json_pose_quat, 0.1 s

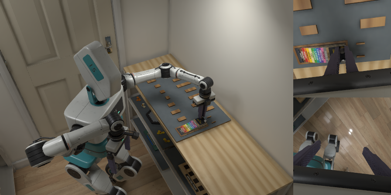R 297 -225 249, 0 0 -100, 0 -100 0, 128. L 546 358 66, 0 0 -100, 65 76 0, 15. Base. Camera 726 -838 1308, -31 67 -68, 92 39 -3
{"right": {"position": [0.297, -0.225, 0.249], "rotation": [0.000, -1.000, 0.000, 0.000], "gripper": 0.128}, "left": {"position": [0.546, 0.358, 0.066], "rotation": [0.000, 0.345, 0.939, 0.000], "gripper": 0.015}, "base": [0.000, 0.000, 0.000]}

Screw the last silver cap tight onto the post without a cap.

{"right": {"position": [0.297, -0.224, 0.249]}, "left": {"position": [0.546, 0.358, 0.061], "gripper": 0.009}}
